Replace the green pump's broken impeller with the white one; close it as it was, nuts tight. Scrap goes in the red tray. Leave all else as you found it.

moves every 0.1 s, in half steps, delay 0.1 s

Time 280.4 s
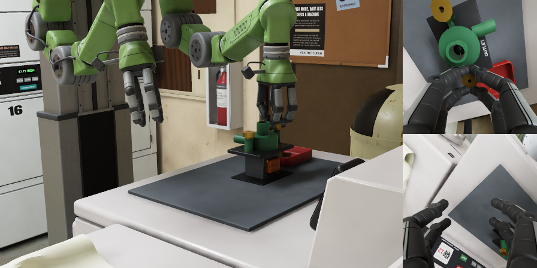C513 R471553516518595475501525597069t518458647i518542647m482542646r482458647e421532585 L541566559500600500465501594000t519503645i518496646m482497644r482503645e504527624

L498500503500616500500
L498500503500616500500
L499500504500614500500
L499500504500614500500
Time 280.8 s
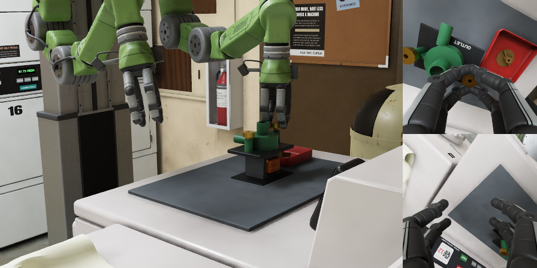C513 R471553516518595475501525597069t518458647i518542647m482542646r482458647e421532585 L541566559500600500546501589000t519503645i518496646m482497644r482503645e504523625

L499500502500616500500
L498500503501616498500
L499500504500614500500
L500500503500616500500
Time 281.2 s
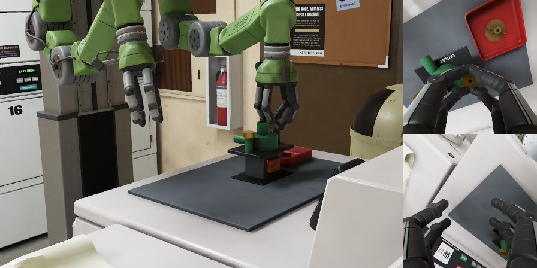C513 R471553516518595475501525597069t518458647i518542647m482542646r482458647e421532585 L541566559500600500596500527000t519503645i518496646m482497644r482504645e504520625

L500500503500616500500
L500500503498616499500
L500500503498614499500
L500500503500616500500
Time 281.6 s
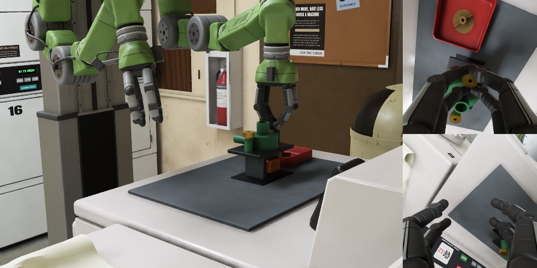C513 R471552516518595475501525597069t518458647i518542647m482542646r482458647e421532585 L541566559500600500585500447000t519503645i518496647m482498644r482504645e503516626

L500500503500616500500
L500500503500616500500
L500500503498616499500
L500500503498614499500
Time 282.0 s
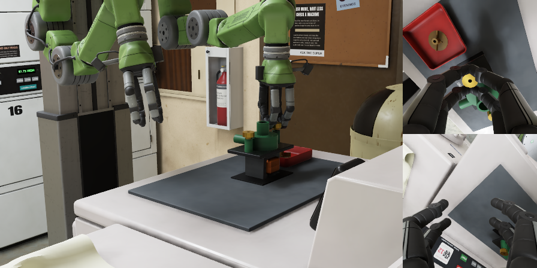C513 R471553516518595475501525597069t518458647i518542647m482542646r482458647e421532585 L541566559500600501518501402000t519503645i518496647m482498644r482504645e503512626

L499500502500614500500e501494498
L499500502500614500500e502502497
L499500502500616500500e501506498
L499500502500616500500
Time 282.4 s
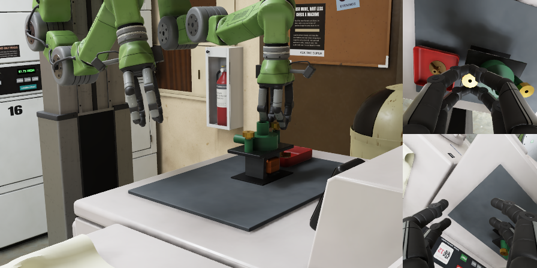C513 R471553516518595475501525597069t518458647i518542647m482542646r482458647e421532585 L541566559500600500440500420000t519503645i518496647m482498644r482504645e503510626

L499500502500616500500e501492498
Re501498498 L499500502500608500500e501502498
L499500502500570500500
L499500502500528500500
